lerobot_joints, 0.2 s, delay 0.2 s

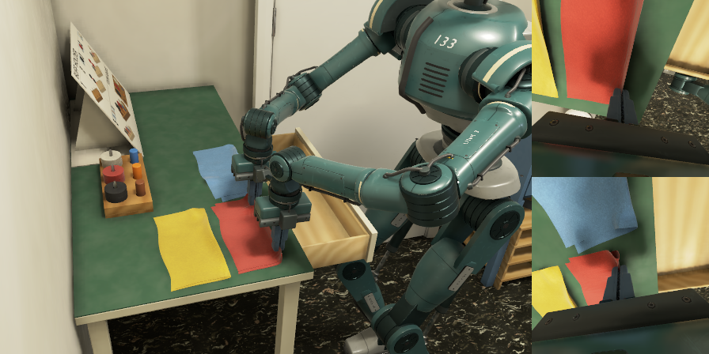R joints 46 15 -56 85 43 -100 -38, 477 -64 807, 5 0 -100, -100 0 -5, 2. L joints 72 30 -95 91 -108 75 -26, 473 112 807, 5 -1 -100, -100 0 -5, 2. Torso joints 399. Base. Camera 798 952 1583, -27 -79 -55, -95 30 4
{"right_j1.pos": 45.6, "right_j2.pos": 14.6, "right_j3.pos": -55.9, "right_j4.pos": 85.1, "right_j5.pos": 42.7, "right_j6.pos": -99.6, "right_j7.pos": -38.0, "right_grip.pos": 2, "left_j1.pos": 72.5, "left_j2.pos": 29.6, "left_j3.pos": -95.0, "left_j4.pos": 90.5, "left_j5.pos": -107.9, "left_j6.pos": 75.2, "left_j7.pos": -26.2, "left_grip.pos": 2, "t1.pos": 399.3, "forward.pos": 0.0, "left.pos": 0.0, "turn_left.pos": 0.0}

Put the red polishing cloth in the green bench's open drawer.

{"right_j1.pos": 48.7, "right_j2.pos": 14.5, "right_j3.pos": -53.9, "right_j4.pos": 87.3, "right_j5.pos": 45.0, "right_j6.pos": -104.5, "right_j7.pos": -36.9, "right_grip.pos": 0, "left_j1.pos": 76.0, "left_j2.pos": 30.3, "left_j3.pos": -93.0, "left_j4.pos": 92.3, "left_j5.pos": -104.8, "left_j6.pos": 79.2, "left_j7.pos": -26.4, "left_grip.pos": 0, "t1.pos": 399.5, "forward.pos": -0.1, "left.pos": 0.0, "turn_left.pos": 0.0}
